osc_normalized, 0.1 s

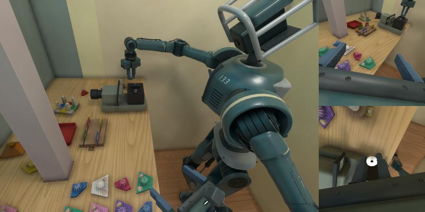R 565 -313 1053, 1 -1 -100, -71 -71 0, 22. L 267 373 1124, 71 -65 -26, -69 -72 -9, 110. Base. Camera 301 613 1547, 6 -80 -60, -99 -13 7

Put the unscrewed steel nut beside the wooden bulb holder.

[0.020, -0.032, -0.054, -0.002, 0.008, -0.258, 0.74, 0.000, 0.000, 0.000, 0.000, 0.000, 0.000, -1.00, 0.000, 0.000, 0.000]
